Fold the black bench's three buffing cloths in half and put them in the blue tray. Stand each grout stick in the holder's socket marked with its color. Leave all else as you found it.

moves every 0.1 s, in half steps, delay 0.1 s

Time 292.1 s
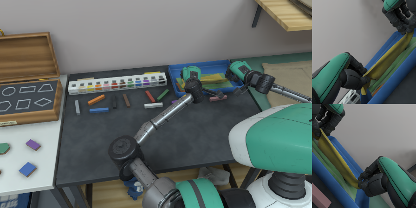C546 R581683467491583555457447573000t516536623i522548625m505545624r488547622l472549609e670662377 L538683459491583556482554417000t516462625i522449626m502453625r487453622l472451609e476670355

R503510490 L502508486
R503506492 L503506490
R501502494 L501502494
hold
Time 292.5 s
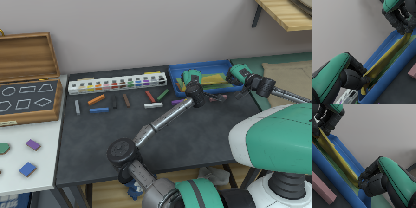C546 R582685465491583555457447573000t516536623i522548625m505545624r488547622l472549609e671663376 L539685456491583556482554417000t516462625i522449626m502453625r487453622l472451609e474672353

R500500500
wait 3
Rt503531485m500492495r500501500 Lt504462480i497524488m503509494
Rt502523491i498488494m500499498r499505500l499505501 Lt503472487i498516493m502503497r500495500l499495501
Rt500505498i499506500m499512501r500510500l499512501 Lt500493496i500497499m501490500r500490500l499489501
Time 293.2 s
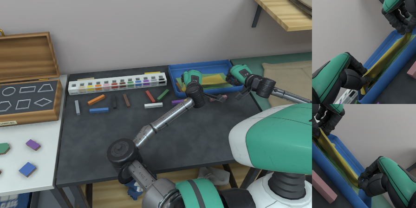C546 R582685465491583555457447573000t516536623i522548625m505545624r488547622l472549609e671664376 L539685456491583556482553417000t516462625i521449626m502453625r487453622l472451609e474672353

Rt498493501i498516501m499519501r499521502l500518501 Lt500509500i501488500m501487500r500484500l500483500
Rt498489502i496517500r500515501l500513500 L500500500t500512500i502485500m501487500
Rt499488502i498513500m500511500r500508499l501506499 Lt499514501i501487499m501488500r500491500l501494499
Rt500495501i499505500r501502498l501503499 Lt500506500i500495499m501493500r500495500l501496499
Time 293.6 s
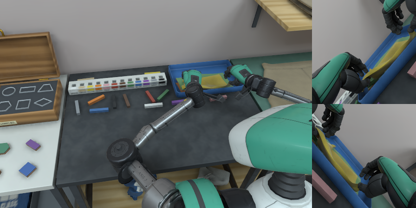C546 R582685465491583555457447573018t515530624i522564625m504563625r487566623l472566610e671664375 L539686456491583556482553417018t515470624i521435626m504438625r487437622l472434610e474672353

Lt500501500m500497500
Rr500501500l500502500
L500498500
L500498502
hold
